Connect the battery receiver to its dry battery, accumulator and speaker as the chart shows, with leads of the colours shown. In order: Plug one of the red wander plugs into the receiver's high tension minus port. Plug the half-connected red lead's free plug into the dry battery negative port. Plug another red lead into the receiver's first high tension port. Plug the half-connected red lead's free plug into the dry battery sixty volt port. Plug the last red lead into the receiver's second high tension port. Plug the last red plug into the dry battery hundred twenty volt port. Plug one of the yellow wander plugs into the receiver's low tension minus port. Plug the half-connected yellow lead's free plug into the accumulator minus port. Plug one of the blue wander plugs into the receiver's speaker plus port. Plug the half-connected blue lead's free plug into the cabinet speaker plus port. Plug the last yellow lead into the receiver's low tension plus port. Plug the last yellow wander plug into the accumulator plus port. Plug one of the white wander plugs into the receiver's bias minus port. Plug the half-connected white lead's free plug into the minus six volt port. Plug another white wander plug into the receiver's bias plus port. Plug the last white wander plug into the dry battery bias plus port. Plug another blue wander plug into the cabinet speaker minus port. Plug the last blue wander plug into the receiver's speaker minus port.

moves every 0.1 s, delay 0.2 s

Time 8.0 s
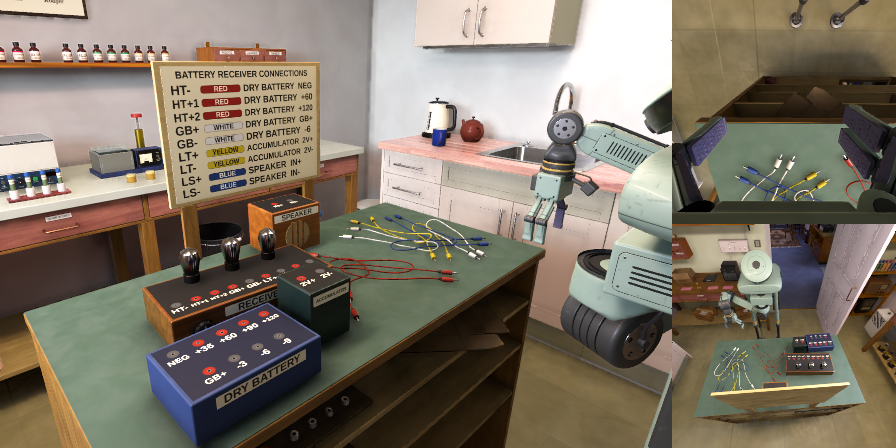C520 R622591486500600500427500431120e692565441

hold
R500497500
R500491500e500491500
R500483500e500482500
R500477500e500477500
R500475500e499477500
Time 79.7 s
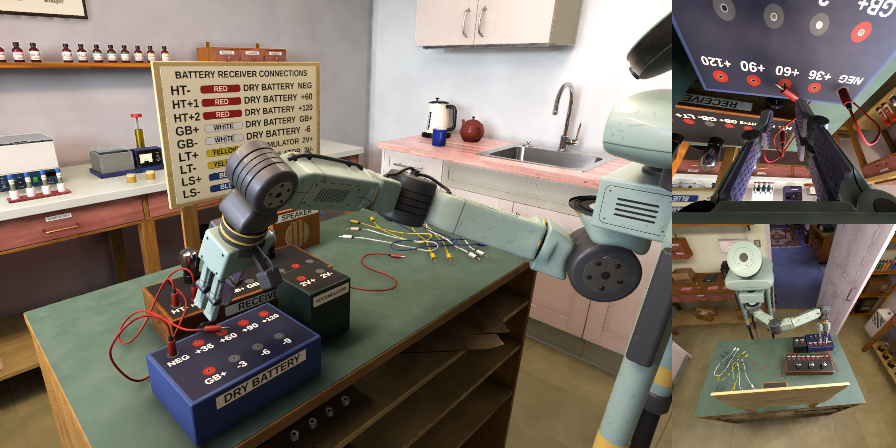C520 R455585400462587530439500421025e534558448

R506500494 B509500500
R507501492 B511500500
R508501491 B512500500
R509500491e501497498 B513500500
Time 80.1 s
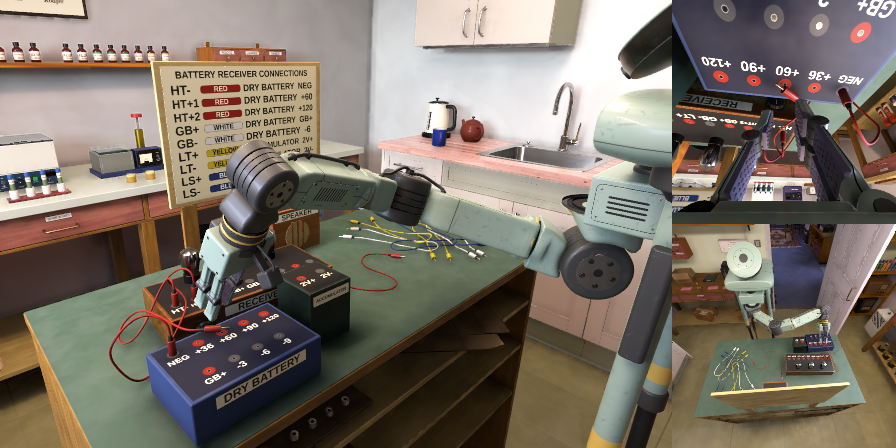C520 R455585400462587530439500421025e531558451

R509500490 B514500500
R510500490 B515500500
R510500489 B516500500
R510500489 B516500500
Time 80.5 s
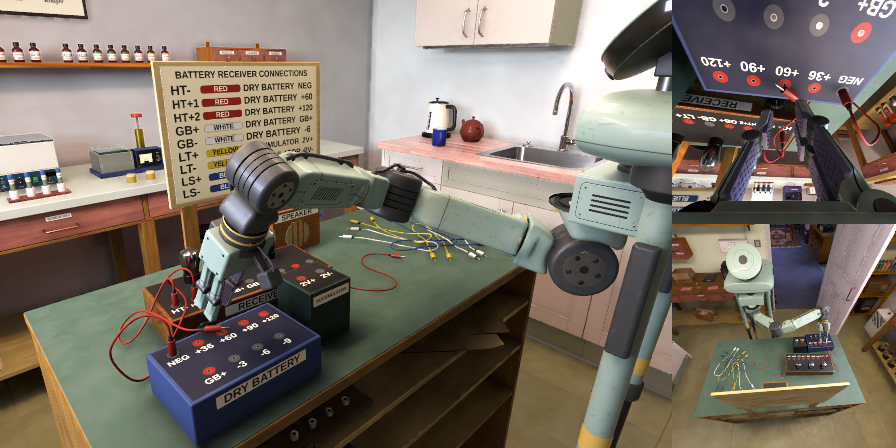C520 R455585400462587530439500421025e527557454

R511500488 B516500500
R510500489 B515500500
R509500490 B514500500
R509500491 B513500500
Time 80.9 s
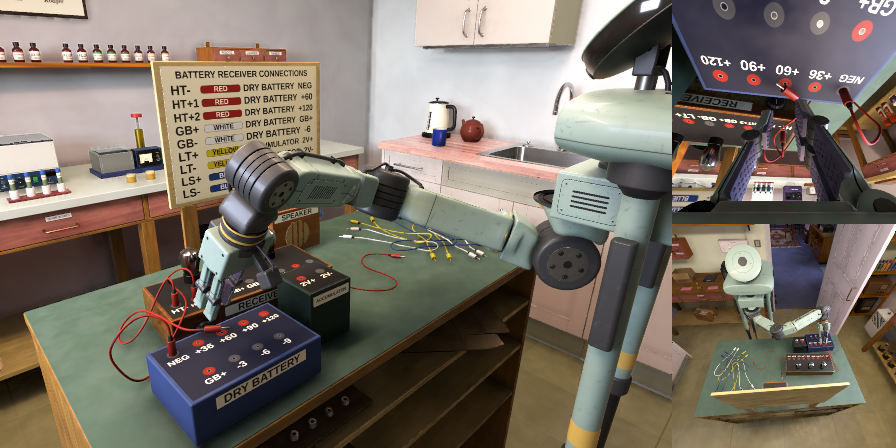C520 R455585401462587530439500421025e522558457

R508500491e500497496 B512500500
R507500492 B511500500
R506500494 B509500500
R506500494 B508500500
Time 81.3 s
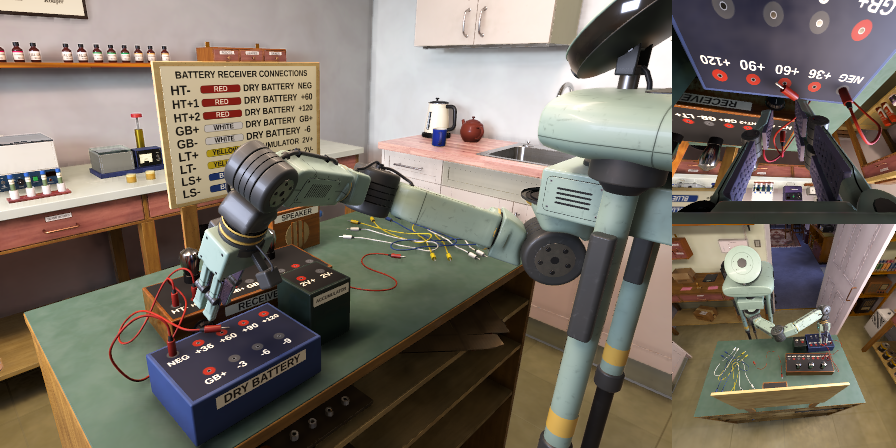C520 R455585401462587530439500421025e518557459

R504500496 B506500500
R502500498 B504500500
hold
hold
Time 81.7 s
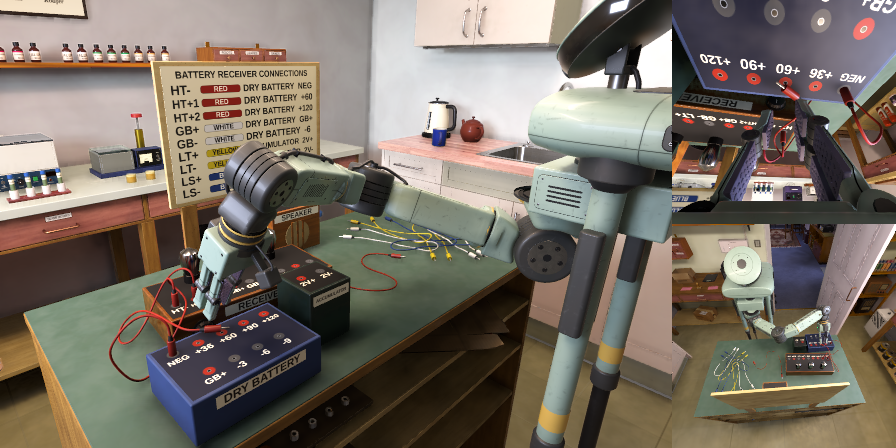C520 R455585401462587530439500421025e516557461

hold
R499500500499496497500e502494503
R498501500498491494500e504490506
R496501500497485491500
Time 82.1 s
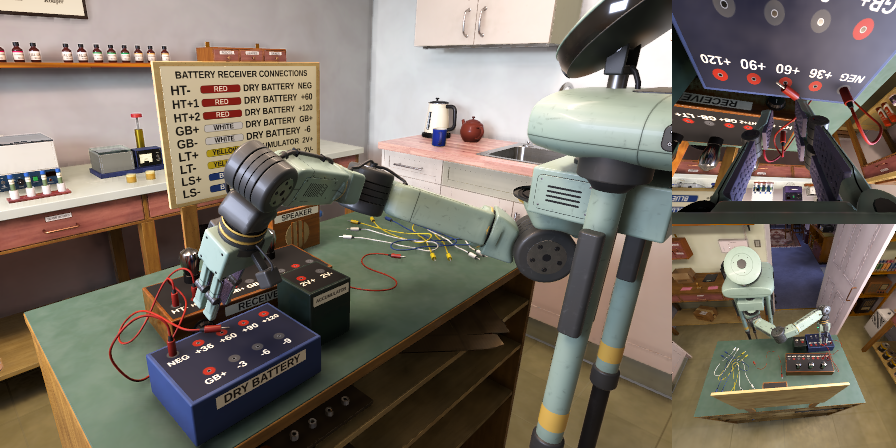C520 R455585401463588529441501419025e516556461

R495502499497481488500
R494503499496477485500
R494505498496475484500e500499498
R493506499495475485500e500496496
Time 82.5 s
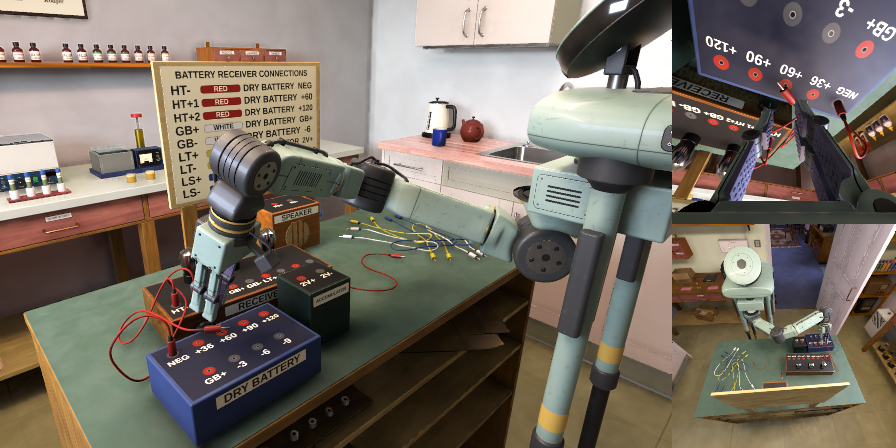C520 R452586400476596513470506405025e516557462

R493505499495477486500e498501490
R494507499496479487500e496507486
R496506498497483489500e496506483
R497504498498488493500e497503486
